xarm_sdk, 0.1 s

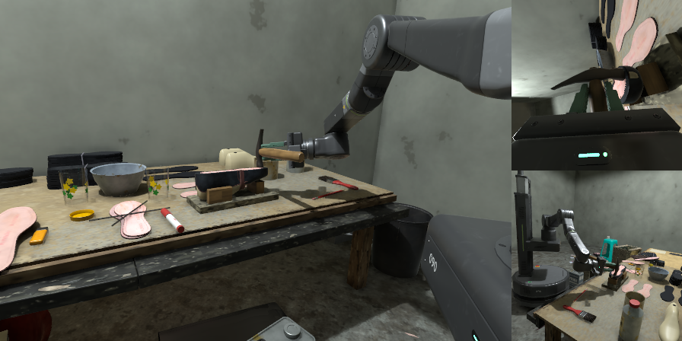R 508 -636 148, 98 14 -13, -15 12 -98, 29. Camera 289 277 319, 26 -94 -24, -96 -27 3
arm.set_servo_cartesian([508.3, -636.0, 147.6, -97.5, 7.9, -82.9])
arm.set_gripper_position(223)

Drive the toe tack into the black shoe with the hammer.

arm.set_servo_cartesian([508.8, -632.5, 162.1, -101.0, 9.0, -83.6])
arm.set_gripper_position(0)
